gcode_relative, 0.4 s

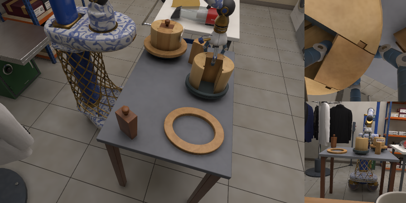R 682 -39 929, 6 -2 -100, -4 100 -3, 56, tips 0 -47 147, 26 16 145, -26 15 145. Base. Camera 579 -902 1540, -15 62 -77, 96 27 3

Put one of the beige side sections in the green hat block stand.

G91 G1 X0.6 Y0.2 Z7.3 A0.0 B0.0 C0.0 S66.2
M100 (thumb) 0.0 -34.7 7.6
M100 (index) 10.7 21.3 4.6
M100 (middle) -10.0 21.1 5.0
